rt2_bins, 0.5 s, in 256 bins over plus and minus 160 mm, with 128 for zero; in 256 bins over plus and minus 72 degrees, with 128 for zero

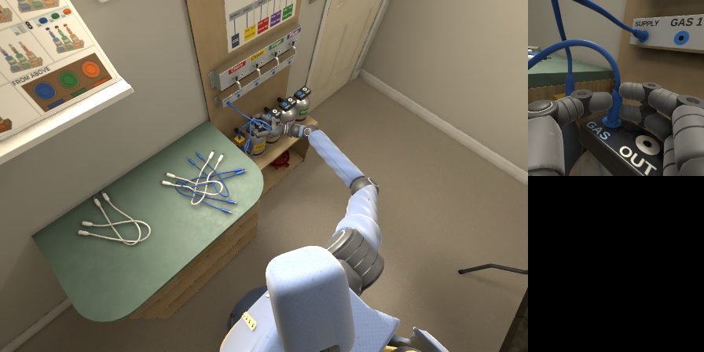R 855 -598 801, 75 66 7, 65 -75 9, 6, tips 0 -15 158, 15 13 160, -15 14 161. Base. Camera 154 46 1950, 32 -36 -88, -69 -72 5

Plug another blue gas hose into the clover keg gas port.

0 128 128 123 128 128 128 255 128 128 128 128 128 128 128 128 128 128 128 128
